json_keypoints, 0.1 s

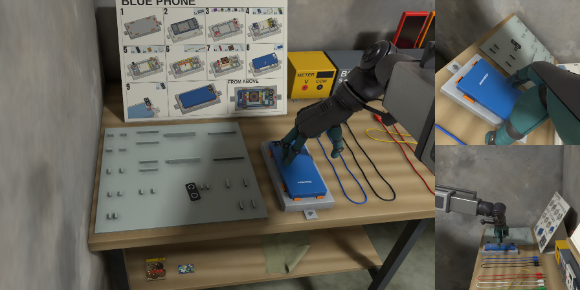R 285 -527 60, -5 -7 -100, 92 39 -7, 90, tips 15 -5 122, 24 100 120, 6 100 123, -8 31 78, -18 32 70. Base. Camera 356 107 588, 15 -74 -65, -97 -25 6
{"arm": {"points": [290.8, -518.8, 179.9, 234.6, -548.7, 64.2, 335.5, -505.7, 56.4], "thumb": [15.0, -5.3, 122.2], "index": [23.8, 99.5, 120.4], "middle": [6.3, 99.6, 123.1], "ring": [-8.2, 31.2, 77.9], "little": [-18.4, 32.3, 70.1]}, "base": [0.0, 0.0, 0.000]}

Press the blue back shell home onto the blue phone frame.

{"arm": {"points": [275.5, -522.9, 179.9, 211.8, -557.4, 69.4, 312.3, -514.8, 53.3], "thumb": [15.1, -5.3, 122.2], "index": [23.7, 99.6, 120.2], "middle": [6.2, 99.3, 123.1], "ring": [-8.3, 31.0, 77.2], "little": [-18.0, 32.6, 69.7]}, "base": [0.1, 0.0, 0.000]}
